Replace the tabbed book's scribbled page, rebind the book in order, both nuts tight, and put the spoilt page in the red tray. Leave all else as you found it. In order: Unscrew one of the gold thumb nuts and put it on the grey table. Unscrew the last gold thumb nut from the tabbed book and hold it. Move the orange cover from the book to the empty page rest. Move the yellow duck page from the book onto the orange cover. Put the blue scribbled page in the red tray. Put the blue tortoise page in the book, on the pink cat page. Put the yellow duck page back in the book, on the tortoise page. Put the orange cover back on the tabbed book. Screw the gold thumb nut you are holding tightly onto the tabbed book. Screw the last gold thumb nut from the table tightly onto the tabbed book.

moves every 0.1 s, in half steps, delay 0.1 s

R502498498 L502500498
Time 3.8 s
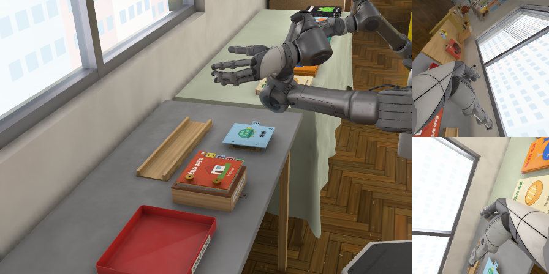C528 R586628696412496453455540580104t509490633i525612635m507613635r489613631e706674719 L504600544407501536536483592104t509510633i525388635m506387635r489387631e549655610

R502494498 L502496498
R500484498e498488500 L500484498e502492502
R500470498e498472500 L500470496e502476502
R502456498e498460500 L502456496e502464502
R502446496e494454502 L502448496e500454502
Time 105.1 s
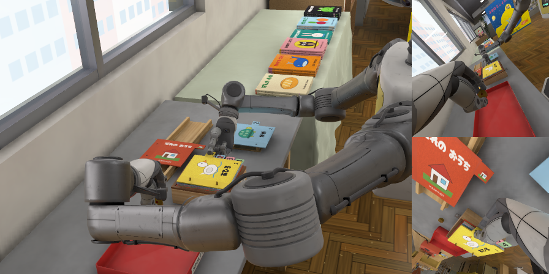C528 R491687573467504406501600504000t517542634i518554635m506547578r489544569e594673622 L463650463510595529484530406016t516468634i526435635m507435633r489453560e516594372

R504484500t505539479m500500497r500500497 Lt497485496m499505498
R504474500t505538479i508462476m500500497r500500497 Lt497485495
R502464500t505539479m500500497r500501497 Lt497485495
R502458500t505539479m500500497r500501497 Lt497485496
R502458502t505539479m500500497r500501497 Lt497486496m500506498
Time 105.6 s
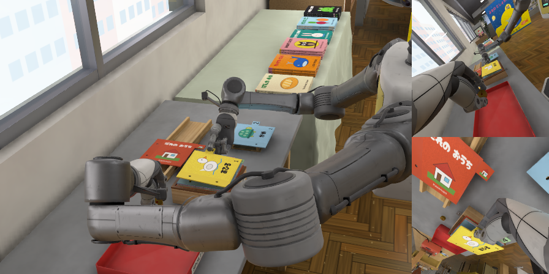C528 R492683573467504406501600504000t517542634i518554635m507547573r489544565e593672624 L463650463510595529484530406016t516467634i526435635m507435633r489453560e516594372

R502464502t505539479m500500497r500501497 Lt496486496
R502472500t505539479m500501497 Lt496486496
R502482500t505539479r500501499 Lt496485496
Rt505539479 Lt496485496
Rt505539479i508462477 Lt496485496
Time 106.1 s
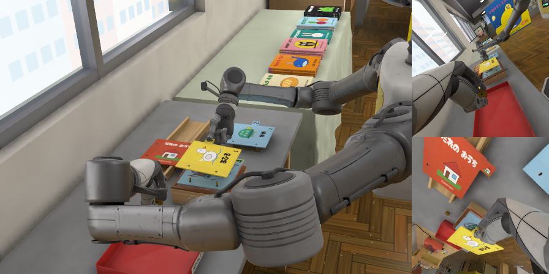C528 R491675573467504406501600504000t517542634i518554635m507548568r489546561e592668626 L463650463510595529484530406016t516467634i526435635m507435634r489453560e516594372

Rt505539479 Lt496485495
Rt505539479 Lt496485495
Rt505538479i508461476 Lt496485495
Rt505538479 Lt496486495
R502498504500506498500t505538479 Lt496486496
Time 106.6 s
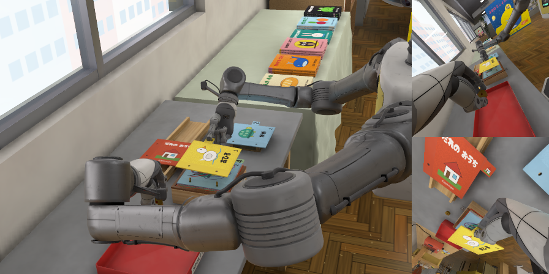C528 R491675573467504406501600504000t517543634i518555636m507548568r489546561e592668626 L463650463510595529484530406016t516467634i526435635m507435634r489453560e516594372

R502494510500516496500t505538479 Lt496486496
R500490518500530494500t505538479e524504506 Lt496485496
R498488526502546492500t505538479e534502510 Lt496485496
R498486532502558490500t505538480e540496516 Lt496485496
R496482534504566488500t505538480e536486520 Lt496485496
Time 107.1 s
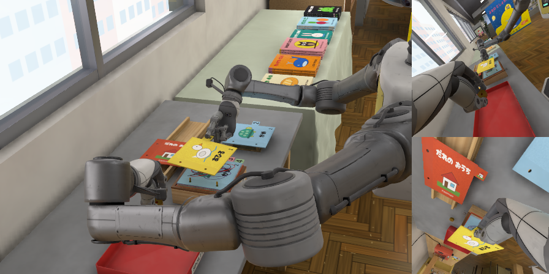C528 R490673577445507417507600504000t517543634i518555636m507548568r489546561e599668628 L463650463510595529484530406016t516467634i526435635m507435634r489453560e516594372

R494482534504570488500t505538479e524482518 Lt496485496
R492486532502570488500t505538479 Lt496485495
R492498530500570490500t505538480 Lt496485495
R492510526500572492500t505538480 Lt496485495
R492524522500572494500t505538480e478522480 Lt496485496
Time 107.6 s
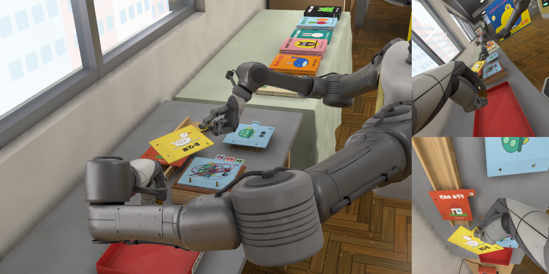C528 R486671587411515458517599499000t517543634i518555636m507548568r489546561e603665631 L463650463510595529484530406016t516467634i526435635m507435634r489453560e516594372

R492534518500572496500t505538480e468538464 Lt496485496
R492540516500570498500t505538479 Lt496485496
R492540514500564500500t505538479 Lt496485495
R494542510500550500500t505538479 Lt496485495
R496542506500536500500t505538480 Lt496485495
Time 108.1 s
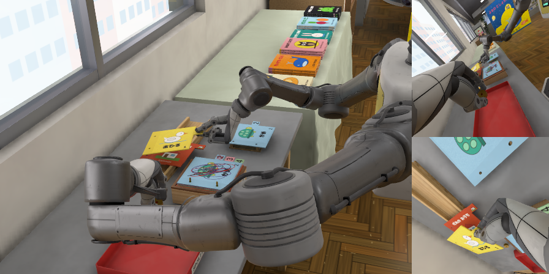C528 R483680594403517516516598489000t517543634i518555636m507548568r489546561e597673624 L463650463510595529484530406016t516467634i526435635m507435634r489453560e516594372

R500542504500522502500t505538480 Lt496485496
R502540502t505538479 Lt496485496
R502530500500502502500t505538479 Lt496485496
R502518500502500502500t504534483i507464479 Lt496485495
Rt502516494i503483493 Lt496485495i498507498
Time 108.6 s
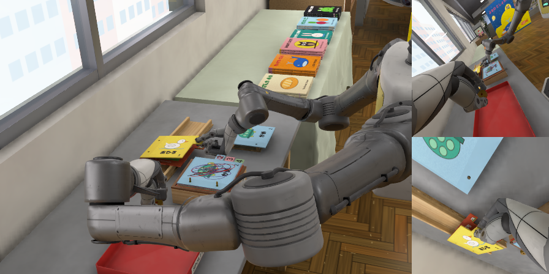C528 R483689596407516534512598487000t517543634i518555636m507548568r489546561e596679617 L463650463510595529484530406016t516467634i526435635m507435634r489453560e516594372

R502500500504498498500t500499500i500501500 Lt496485495
R502496500506498496500 Lt496485496
R500492500508498494500i500501500 Lt496486495
R500494502504498488500t500500499 Lt496486495i499508497
R498496502500500482500 Lt495486495
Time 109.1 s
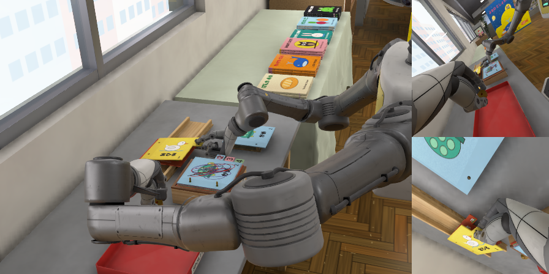C528 R482690596407517533515599492000t517541634i518558636m507548568r489546561e594678618 L463650463510595529484530406016t516467634i525434635m507435634r489453560e516594372

R496500502496500474500t500496499i500504499m500500501 Lt495486496
R494502502492500470500t500498500i500505499m500499505r500498504 Lt495486496
R494504504488500466500t499496501i499508499m500499505r500498505 Lt495485496i498507498
R492504504486500466500i499505500m500500505r500498507e446468500 Lt495485495
R492502504486500466500t499494500i499505500m500501504r500499506e444454506 Lt495485495
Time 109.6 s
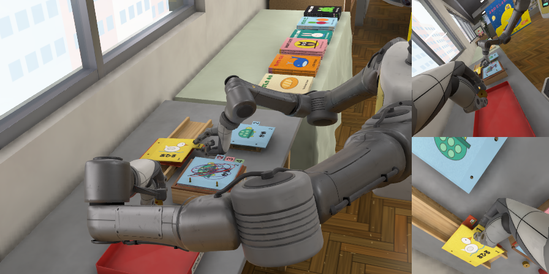C528 R481692596413538531536592487001t516537634i518562635m507547572r489544564e585674618 L463650463510595529484530406016t516468634i526435635m507435634r489453560e516594372

R492504504488500466500t499493500i499506501m500501504r500500505e446448510 Lt495486496
R494504504490500470500t499495500r500500503e454454508 Lt495486496
R496502504492500478500m500500502 Lt495486496
R500500502496500488500m500500502e480480502 Lt495485496
Lt495485496
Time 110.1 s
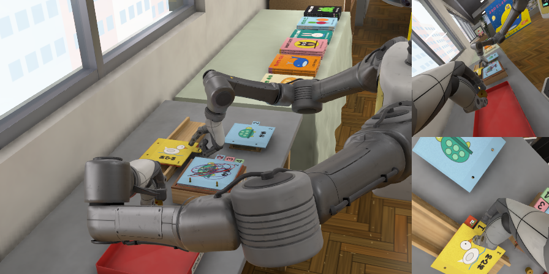C528 R480694596427564526560577478013t515530634i516570636m507548578r489544571e572662620 L463650463510595529484530406017t516467634i525434635m507435634r489453560e516594372

R502498502m500499501 Lt495486496
Rm500499501 Lt495486495
Rm500499501 Lt495486495
R506498500 Lt495486495
R512498498 Lt495486496
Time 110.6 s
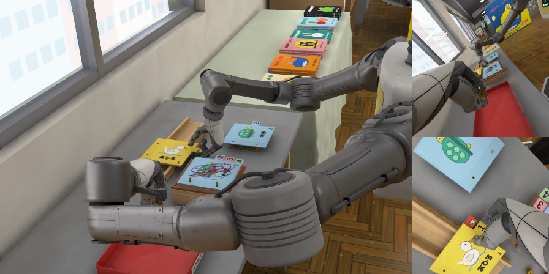C528 R479694597428564526560577478013t515530634i516571636m507547580r489544571e572662620 L463650463510595529484530406017t516467634i525434635m507435634r489453560e516594372

R522498494 Lt495486496
R532496492 Lt494486496
R536486490500500502500e518496514 Lt494486496
R538470490502500506500e516478526 Lt494486496
R536454490502496510500e518472530 Lt494486496
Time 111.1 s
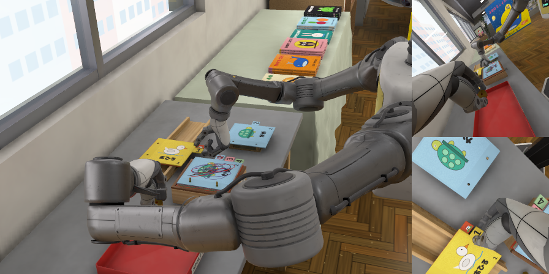C528 R485693595427564526560577478013t515530634i516571636m507547580r489544571e576662622 L463650463510595529484530406017t516468634i525435635m507435634r489453560e516594372

R532444492502492512500t500501500i500499500 Lt494485496
R528448494500482514500t500502500 Lt494485496
R524460494500470512500 Lt494486496
R522476496498456512500 Lt494486495
R520488498496446510500 Lt494486495
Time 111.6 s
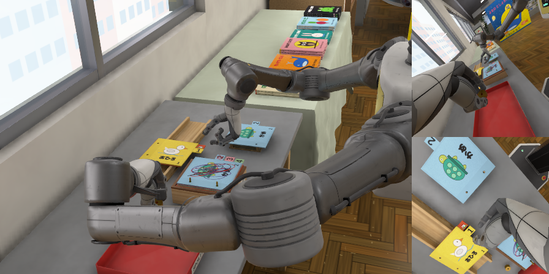C528 R492681592419555517554583486011t515531634i517570636m507547580r489544571e583657630 L463650463510595529484531406017t516467634i525435635m507435634r489453560e516594372

R518496500494442510500 Lt494486495
R518496500494440510500 Lt494486496
R516498500496440510500 Lt494486496
R516498498496440510500 Lt494486496
R514498496496440510500e532504506 Lt494486496
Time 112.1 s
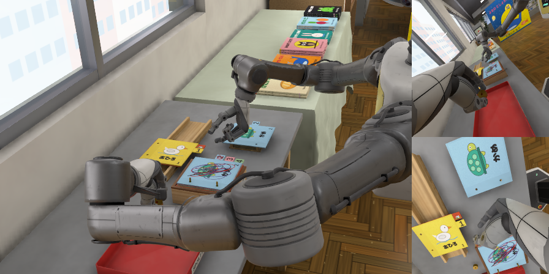C528 R496679589417548473547588509010t515532634i517570636m507547580r489544571e597654636 L463650463510595529484530406017t516468633i525435635m507435634r489453560e516594372

R514496498494440510500e524508502 Lt494486496
R512496496494440510500 Lt494486496
R512498496496440512500 Lt493486496
R510498494496440512500 Lt493486496
R510500492494442510500 Lt493486496
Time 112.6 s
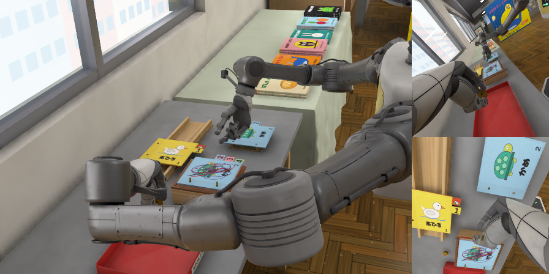C528 R500678586439540432530592526010t515532634i517570636m507547580r489544571e603655637 L463650463510595529484530406017t516468634i525435635m507435634r489453560e516594372

R508508488492450510500 Lt493486496
R504518484488460512500 Lt493486496
R500532480484474512500 Lt493486496
R498540478482488510500 Lt493486496
R498538482484496506500 Lt493486496
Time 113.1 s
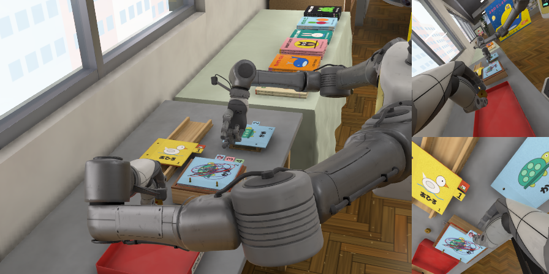C528 R502683582468526409509597525010t515532634i517570636m507547580r489544571e601662633 L463650463510595529484530406017t516468634i525435635m507435634r489453560e516594372

R498528486488500504500 Lt493486496
R500516492 Lt493486496i499507498
Lt493485495
Lt493486496
Lt493486495
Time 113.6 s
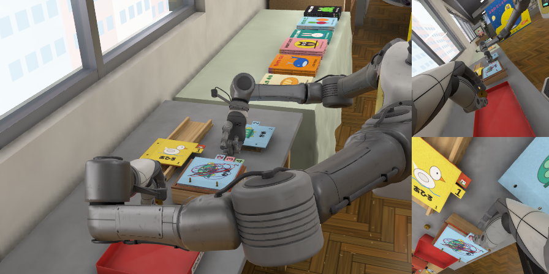C528 R501688579468519407506598518010t515532634i517570636m507547580r489544571e601666631 L463650463510595529484530406017t516468634i525435635m507435634r489453560e516594372

Lt493486495
Lt493486495
Lt493486496
R500498496498500502500 Lt493486496
R498498490494500502500 Lt493486496
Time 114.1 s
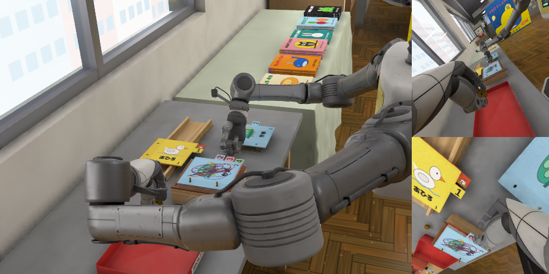C528 R501688579468519407507598518010t515532634i517570636m507547580r489544571e602666631 L463650463510595529484530406016t516467633i525435635m507435634r489453560e516594372

R496500482492500504500 Lt493486496
R496500476490502504500 Lt493486496
R496500472488502504500 Lt493486496
R496500472486502504500t500501500i500498500 Lt493486496
R496502476488500506500t501504500i501494500 Lt493486496
